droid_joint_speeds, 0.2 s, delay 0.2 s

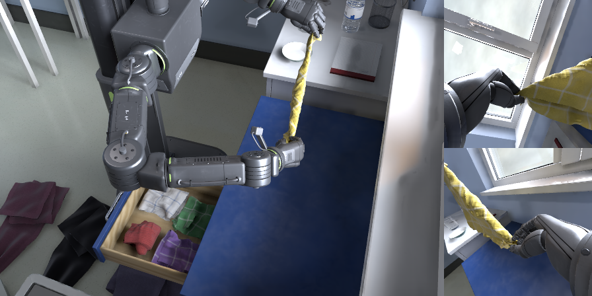R joints 94 74 -96 96 147 -51 0, 503 -239 343, -29 77 -56, 94 35 0, 8, tips 13 31 105, 19 52 106, 3 51 105, -11 53 103, -25 54 93. L joints 145 11 -108 100 76 -72 62, 514 -35 539, 51 30 -81, -83 42 -36, 0, tips 10 -35 105, 15 -42 105, 3 -41 105, -11 -38 102, -23 -40 92. Torso joints 566. Base. Camera 606 -992 1217, -23 60 -77, 95 32 -3

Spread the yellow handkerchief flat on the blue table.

[0.00, -0.01, 0.00, -0.01, 0.00, 0.00, 0.00, 0.64, 0.000, 0.007, 0.004, 0.002, -0.011, 0.005, 0.000, -0.005, 0.003, 0.000, 0.000, 0.000, 0.000, 0.008, -0.002, 0.10, -0.26, -0.19, -0.23, 0.16, -0.02, -0.48, 1.00, 0.000, 0.000, 0.000, 0.000, 0.000, 0.000, 0.000, 0.000, 0.000, 0.000, 0.000, 0.000, 0.000, 0.000, 0.000, -0.002, 0.000, 0.000, 0.00]
